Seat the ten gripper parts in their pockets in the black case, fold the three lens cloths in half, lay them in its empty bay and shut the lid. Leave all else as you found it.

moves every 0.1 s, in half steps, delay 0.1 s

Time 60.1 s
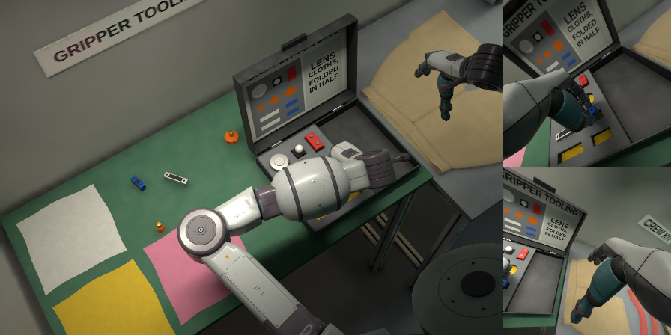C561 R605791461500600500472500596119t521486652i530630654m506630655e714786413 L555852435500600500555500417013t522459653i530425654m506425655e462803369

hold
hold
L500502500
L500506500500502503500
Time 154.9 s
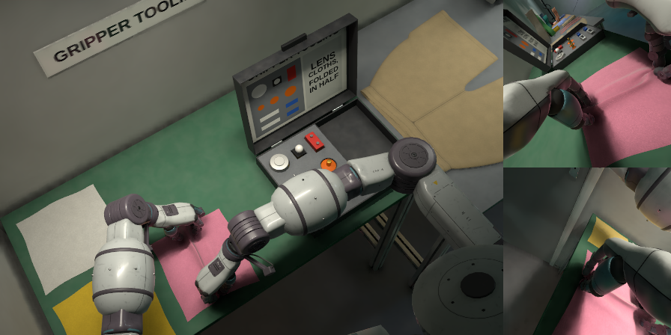C561 R465868355500600501414500449004t521546654i529580654m506561655e588812418 L438867398499600500414499449027t522456655i530412655m506405655e428815278

Rt500508499 L502506501t500492499
Rt500510499 Lt500492499
Rt501513496i500495499m500497498 Lt500492499
R497506500t502521492i500489497m500494497 Lt500492497i500504499m500501499
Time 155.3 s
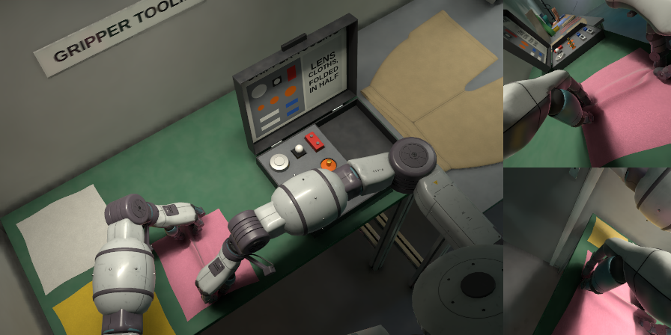C561 R465868355500600501414500449002t522548655i529580654m506561655e588811418 L438867398499600500414499449023t521452655i530412655m506405655e428815278

Rt503528488i500484495m501492495 Lt501484494i500510498m500504499
R498504499t502521491i500488496 Lt502476491i500514497m500507499
Lt503479492i500514497m500507499
R500504500m500496498 Lt502487494m500506499
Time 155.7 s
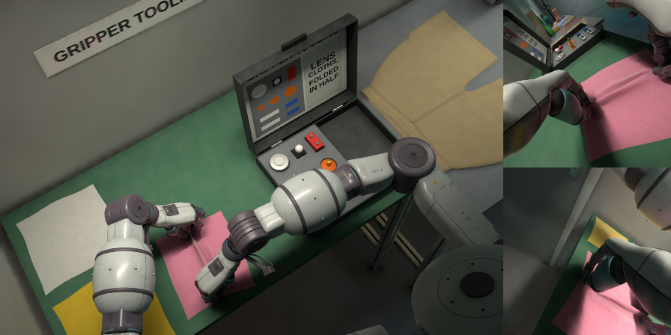C561 R465868355500600501414500449000t522559651i530575653m507557652e588812418 L439867398500600500414500449002t522437650i530419654m506410654e428815278

R498506499 L497504500t502487494i499511497m500504499
hold
L500506500i499512497
hold
hold
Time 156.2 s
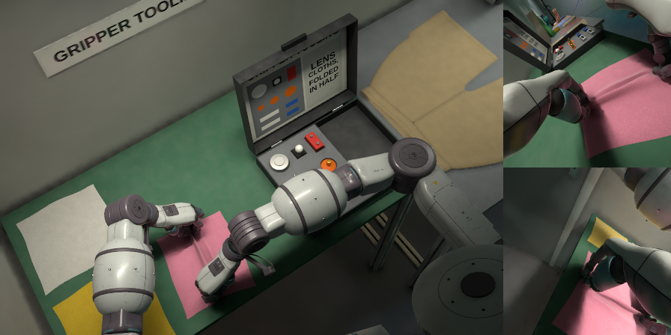C561 R465868355500600500414500449000t523559651i530575653m506556652e588812418 L439867398500600500414500449000t521436650i530419654m506415653e428815278

hold
Lt502487494
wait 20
R498502499 L499502502
R498496499 L499496502
R498490499 L499490502
R500482500 L500482500
R503476500 L500476500i500513496
R502472501 L500472500m500501500
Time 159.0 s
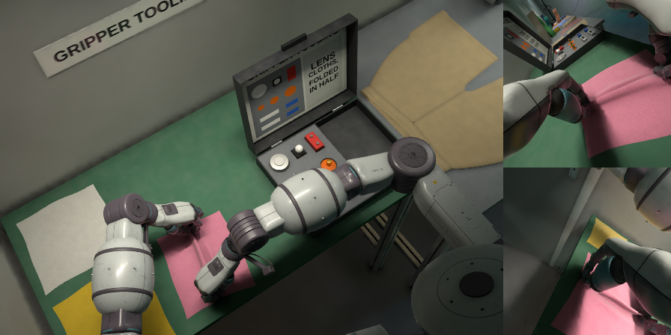C561 R464865355500600500414500449000t523560651i530576654m506556652e588811418 L438864398500600500414500449000t521436649i530419654m506415653e428814278

R500468500t501516493 L500468500
R500466500e497480497 L500466500
R500466500e497478497 L500466500
R500464500e497480497 L500464500
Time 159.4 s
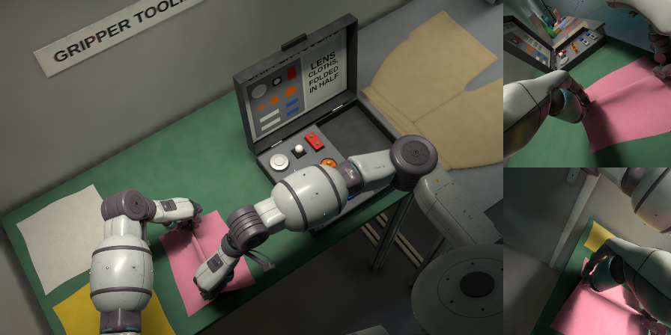C561 R465858355500600500414500449000t523560651i530576654m506556652e588807418 L438857398500600500414500449000t521436649i530419654m506415653e428813278

R500466500e497484497 L500466500
R500470500e497484497 L500470500
R500482500e497488497 L502484501
Re498496499 L500494500
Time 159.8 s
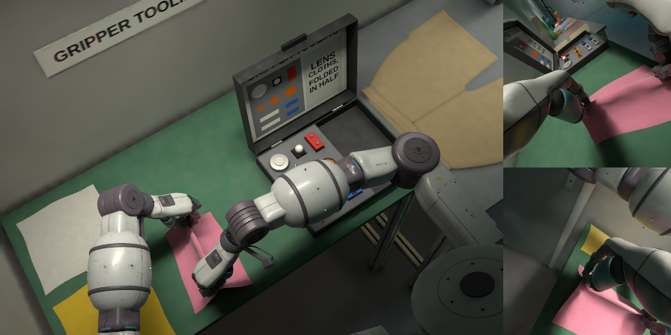C561 R465852355500600500414500449000t523560651i530576654m506556652e588804418 L439851398500600500414500449000t521436649i530419654m506415653e428812279

hold
hold
hold
hold
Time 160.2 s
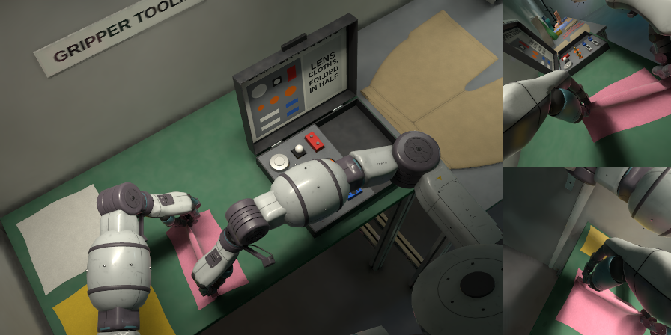C561 R464852355500600500414500449000t523561650i530574653m506556652e588804418 L438851398500600500414500449000t521436649i530419654m506415653e428812279

hold
Rt501513493m500500498
hold
Rm500500499
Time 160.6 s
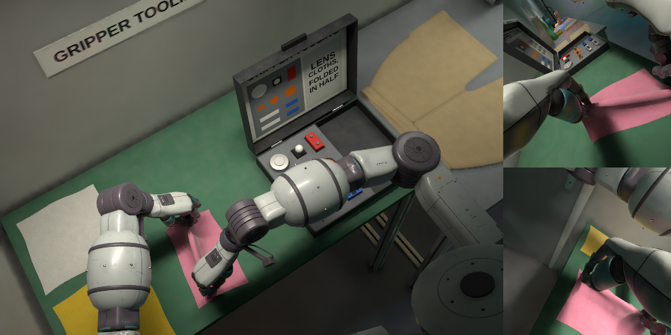C561 R465852355500600500414500449000t523562650i530574653m506557652e588804418 L438851398500600500414500449000t521436649i530419654m506415653e428812279

Rt501510496i499492497m500501500
Rt500502499i500497500m500503502
Rt499495502i500502501m499505503
Rt498492502i500503501m499505503
Rm499505502
Rt498494501
hold
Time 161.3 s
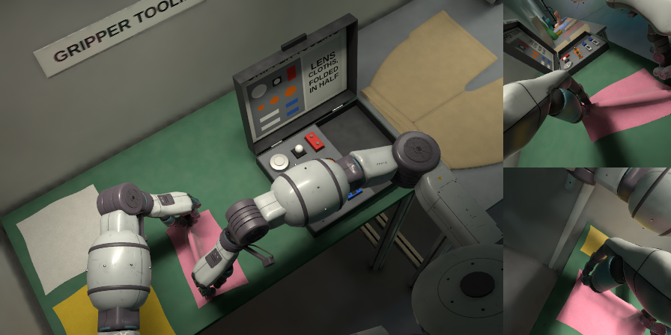C561 R465852355500600500414500449000t523556651i530578654m505562654e588804418 L438851398500600500414500449000t521436649i530419654m506415653e428812279

hold
Rt500507497i500494498m500498499
Rt501515494i500489496m501495497
R497502500t500510496i500493497m501498498
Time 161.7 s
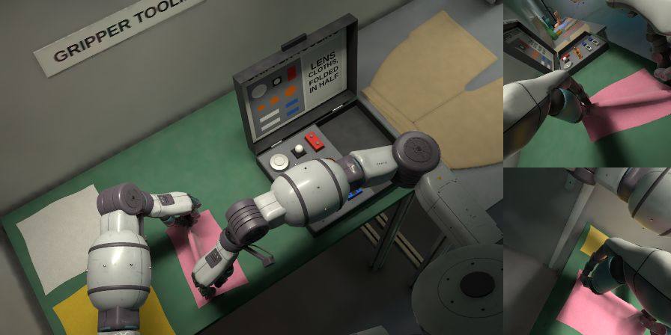C561 R465852355500600500414500449000t522559650i530574653m505562653e588804418 L438851398500600500414500449000t521436649i530419654m506415653e428812279

R493502502500502500500t499487502i500508501m500508501
R490504502498504499500t499470504i500517502m499530502
R487504502498504499500t499464504i500524502m499534502
R485506503500506500500t499468501m500525500
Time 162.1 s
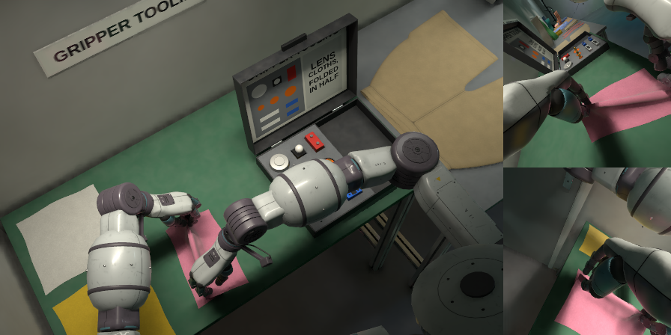C561 R462853356501600500413500451043t521529654i530593655m505592655e587804417 L438851398500600500414500449000t521436649i530419654m506415653e428812279

R485506503500506500500m501511499
R486506504499506502500t499492500
R485506506499506502500t500498500
R486506504502506501500
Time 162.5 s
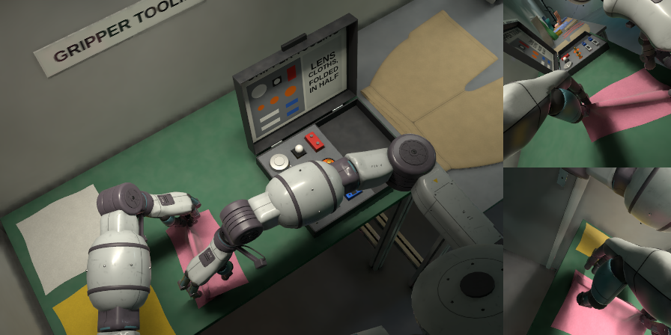C561 R459854357500600499410500456061t521517653i530599655m506598654e585805416 L438851398500600500414500449000t521436649i530419654m506415653e428812279

R490504502t501501500
R494502500500502500500 L500500500
hold
hold
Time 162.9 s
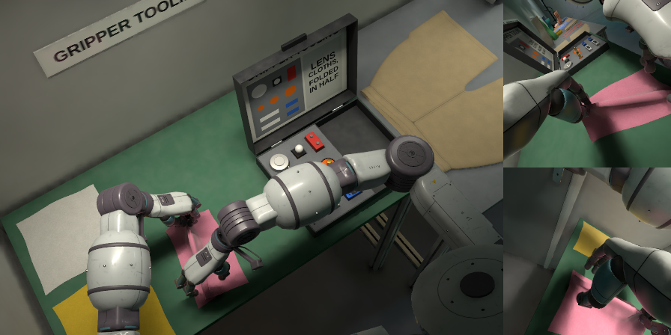C561 R458854357500600499410500457060t521518653i530599655m506598654e584804415 L438851398500600500414500449000t521436649i530419654m506415653e428812279

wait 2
R500508500e500498500
R500518500e502504501
R500528500e502508501
R500532500
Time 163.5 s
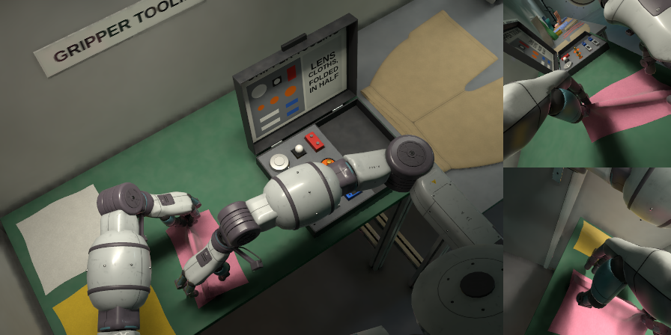C561 R458857357500600499410500457060t521518653i530599655m506598654e584805416 L438851398500600500414500449000t521436649i530419654m506415653e428812279

R500534500
R500536500
R500528500
R500518500
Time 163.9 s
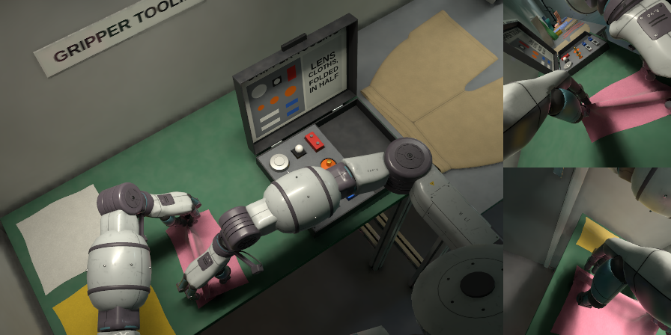C561 R458865357500600499410500457060t521518653i530599655m506598654e584809416 L438851398500600500414500449000t521436649i530419654m506415653e428812279

R500508500
hold
hold
R500502500t500502500i500498500m500499500
R500504500t500505500i500495500m500495500
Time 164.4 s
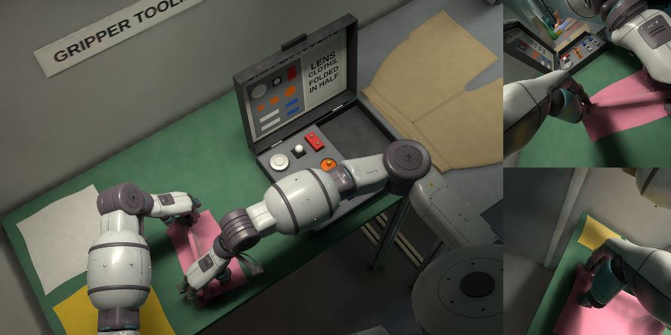C561 R458866357500600499410500457060t521518653i530599655m506598654e584810416 L438851398500600500414500449000t521436649i530419654m506415653e428812279

R500504500i500495500
R500504500t500505500i500495500m500495500
Rt500504500i500494500m500496500
Rt500504500i500494500m500496500
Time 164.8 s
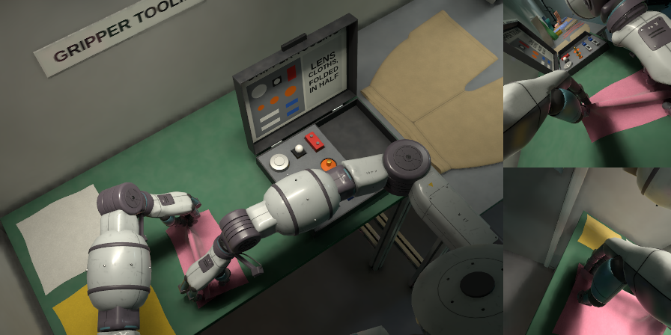C561 R458867357500600499410500457048t522524653i530592655m506592654e584810416 L438851398500600500414500449000t521436649i530419654m506415653e428812279

Rt500504500i500494500m500496500
Rt500504500i500494500m500496500
Rt500504500i500494500m500496500
Rt500504500i500494500m500496500
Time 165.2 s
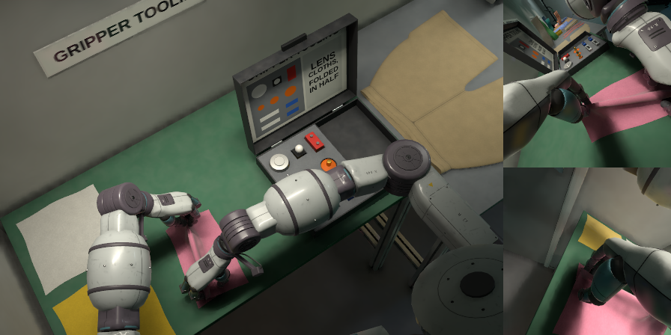C561 R458867357500600499410500457038t522528653i530585655m506587654e584810416 L438851398500600500414500449000t521436649i530419654m506415653e428812279

Rt500504500i500494500m500496500
Rt500505500i500494500m500496500
Rt499505500i500494500m500496501
Rt499505500i500494500m500496501
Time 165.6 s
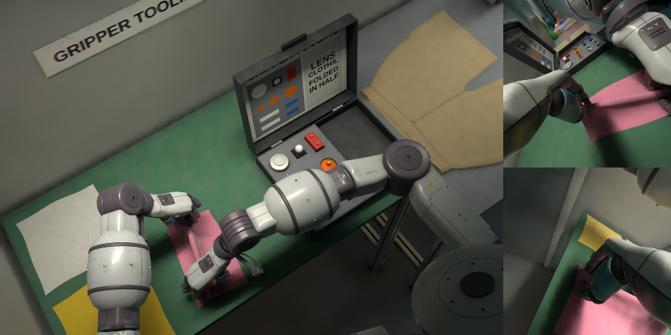C561 R458867357500600499410500457025t522534653i530577655m506582654e584810416 L438851398500600500414500449000t521436649i530419654m506415653e428812279

Rt500505500i500494500m500495500
Rt500505500i500494500m500494500
Rt500505500i500494500m500494500
Rt500505500i500493500m500494500
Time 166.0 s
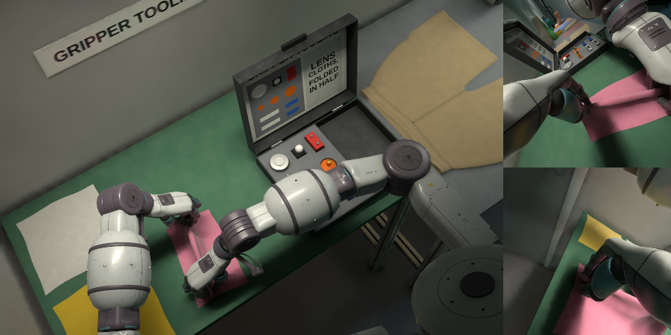C561 R458867357500600499410500457012t521539653i530569655m506575655e584810416 L438851398500600500414500449000t521436649i530419654m506415653e428812279

Rt500505500i500493500m500494500
Rt500505500i500493499m500494500
Rt500506500m500494500
Rt500506500m500494500
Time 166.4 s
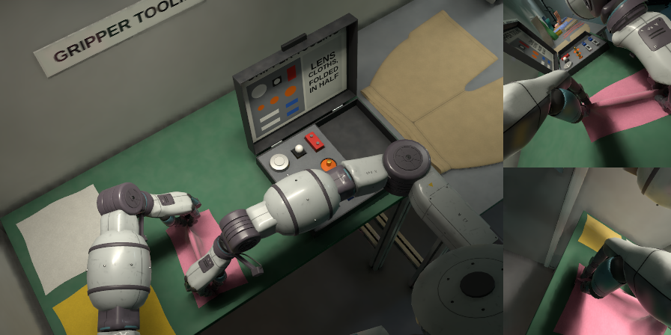C561 R458867357500600499410500457002t521544654i530563655m506569655e584810416 L438851398500600500414500449000t521436649i530419654m506415653e428812279

Rt500507499m500494499
Rt500506499m500494499
Rt501512496i499491497m500497498
Rt502521493i499485494m500495497
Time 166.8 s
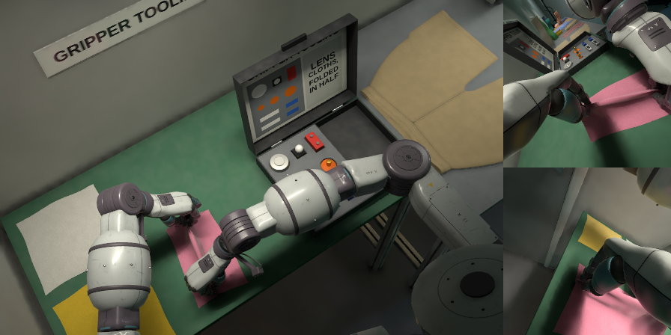C561 R458867357500600499410500457000t521546654i530564655m506563655e584810416 L438851398500600500414500449000t521436649i530419654m506415653e428812279

Rt503528489i498481492m501493496
hold
hold
Rt505526490
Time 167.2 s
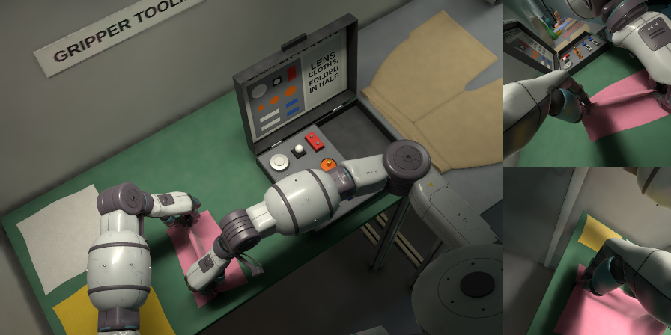C561 R458867357500600499410500457000t518547653i526564655m506562654e584810416 L438851398500600500414500449000t521436649i530419654m506415653e428812279

hold
R500498500
R503490500 L500496500
R504478501500498500500 L500492500
R507466501500496500500 L500486500
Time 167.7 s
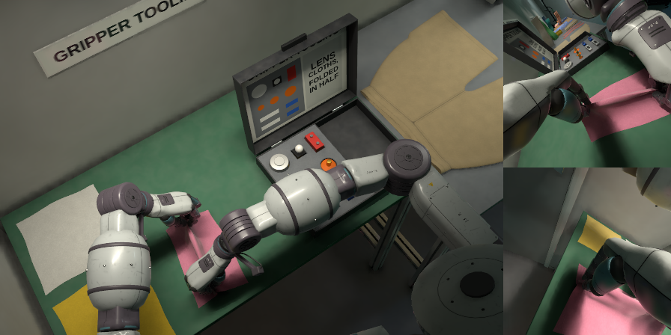C561 R459864357500600500410500456000t518547653i526564655m506562654e585809416 L438850398500600500414500449000t521436649i530419654m506415653e428812279

R510460501500494500500e507478504 L500484500500498500500
R513458500500494500500 L500482500
R513458503500494500500 L500482500500498500500
R513458503500494500500 L502482501500498500500
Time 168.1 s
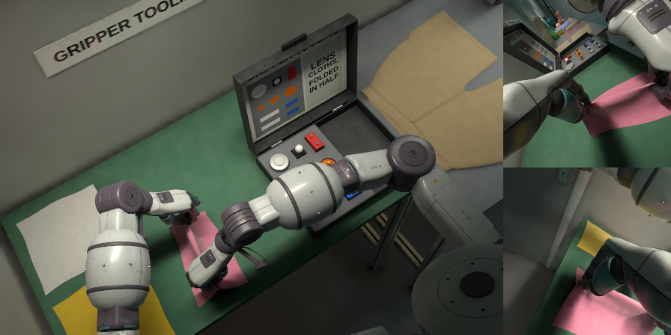C561 R461855357500600500412499452000t518547653i526564655m506562654e587805417 L438846398500600500415500448000t521436649i530419654m506415653e428812279

R513460506500494500500e510466503 L502484501500496500500
R515460504498494499500e510446501 L500484500
R516458506500492500500e510452501 L498482499501498498500
R517460504500492500500e515474504 L500482500501498498500
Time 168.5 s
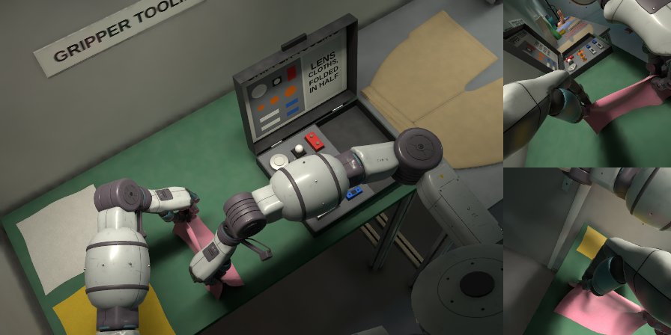C561 R464847358500600500414500448000t518547653i526564655m506562654e589797418 L438843398500600500416500446000t521436649i530419654m506415653e428811279

R518464507498494499500e513472503 L500484500500496500500
R515470507498494499500e514466502 L500488503
R510478506e508468499 L499490502
R504488501 L500494500e500496500
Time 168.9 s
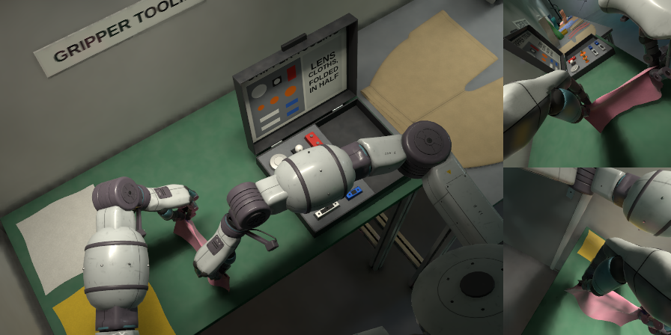C561 R467841359500600499417499445000t518547653i526564655m506562654e592791418 L438840398500600500416500445000t521436649i530419654m506415653e428811280

hold
hold
hold
hold
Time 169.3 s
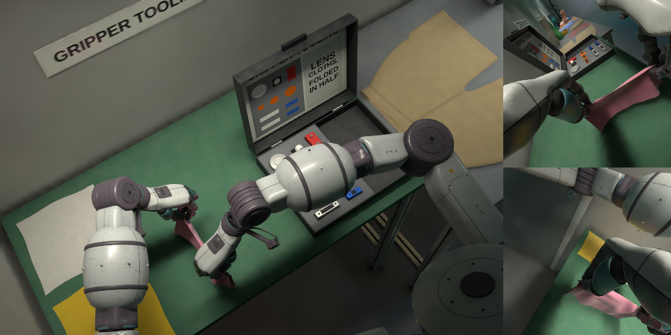C561 R467840359500600499417499445000t518547653i526564655m506562654e592790418 L438840398500600500417500445000t521436649i530419654m506415653e428810279

hold
hold
hold
hold
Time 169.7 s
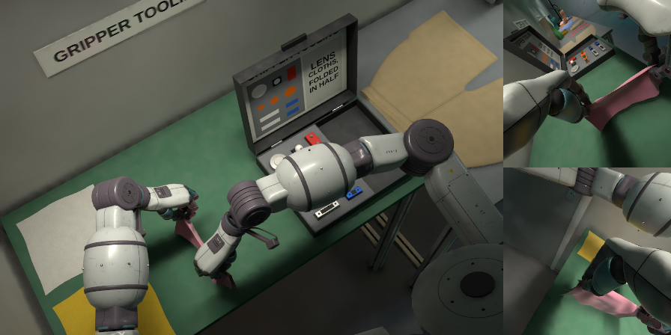C561 R467840359500600499417499445000t518547653i526564655m506562654e592790418 L438840398500600500416500445000t521436649i530419654m506415653e428810279

hold
hold
hold
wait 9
R502496501 L500496500
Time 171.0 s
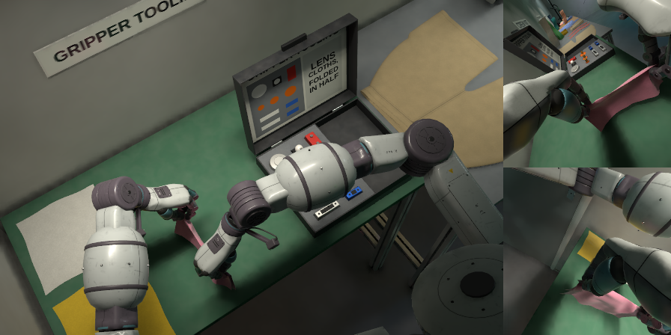C561 R467840359500600499417499445000t518547653i526564655m506562654e592790418 L438840398500600500416500445000t521436649i530419654m506415653e428810279

R503478505 L503478503
R508456509e511460496 L509456508
R514438517e522438495 L517438514
R522434524e527446499 L526434519
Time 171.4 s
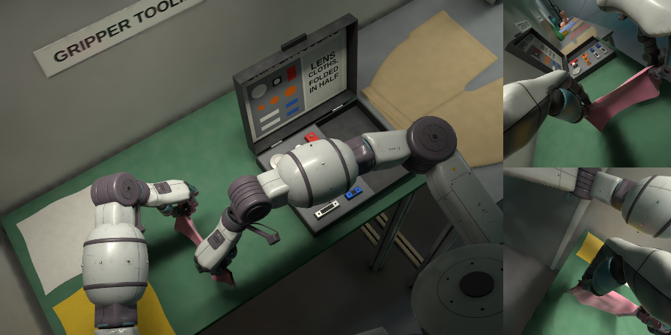C561 R469831362500600499416499445000t518547653i526564655m506562654e595783417 L441831400500600500416500445000t521436649i530419654m506415653e428809282

R531448529 L535448524
R537464534 L541464532
R547474540e545512525 L549476538
R558478543e555514528 L559478545e502488544
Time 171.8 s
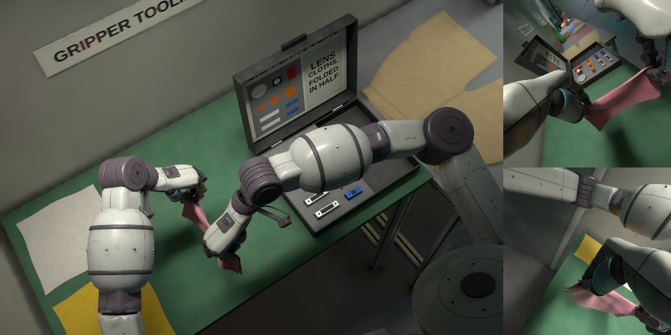C561 R476824368500600499416499445000t518547653i526564655m506562654e603780421 L448824405500600500416500445000t521436649i530419654m506415653e428807290

R567480548e565508529 L568480547e501484548
R572482551e570500525 L572480551
R577486552e573506525 L574486552
R575490553e577508523 L574490552
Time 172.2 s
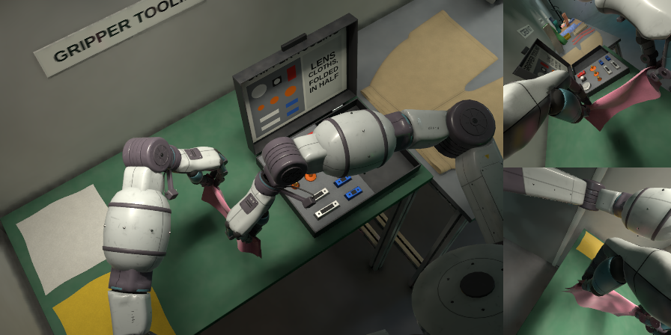C561 R493820380499600499416499445000t518547653i526564655m506562654e618782427 L465820417500600500416500445000t521436649i530419654m506415653e429805301

R571494552e573508519 L571494552
R568498550 L568496550
R567498548 L567496548
R567500548e568516513 L565500547
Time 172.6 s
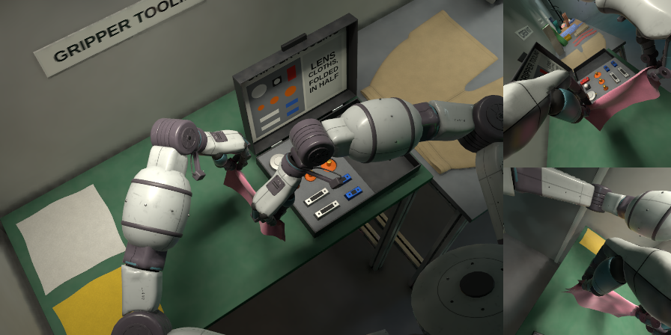C561 R506819389499600499416499445000t518547653i526564655m506562654e634785431 L478819426500600500416500445000t521436649i530419654m506415653e432803313

R565500547e566510509 L565502547e514490548
R564500549e564512507 L565500547
R564500549e563516506 L567498548
R567500548e566512503 L565500550
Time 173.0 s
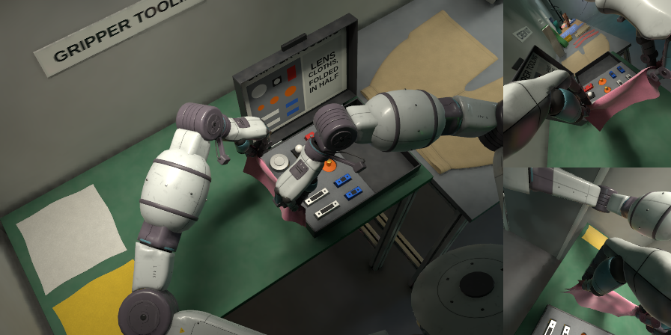C561 R519819399499600499416499445000t518547653i526564655m506562654e648788432 L491819436500600500416500445000t521436649i530419654m506415653e435801324

R565500550 L565500550
R565500550 L565500547
R564500549 L565500547
R565500547e559510495 L565500547e529490559
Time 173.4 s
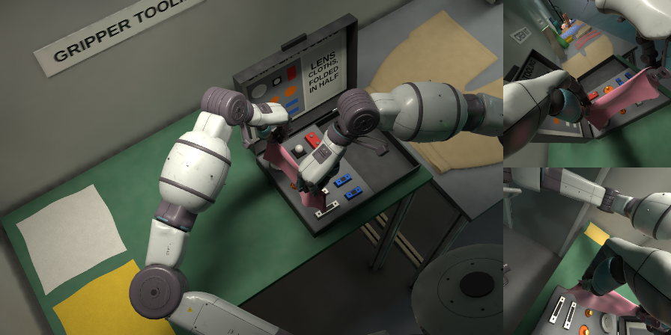C561 R535819410499600499417499445000t518547654i526564655m506562654e662792433 L507819448500600500416500445000t521436649i530419654m506415653e440800337

R565500547e559508492 L567500548e530488557
R565500550e553508493 L567498548e533490557
R565502550e552512491 L564500549e533492554
R565500550e553512490 L564500549e538488558
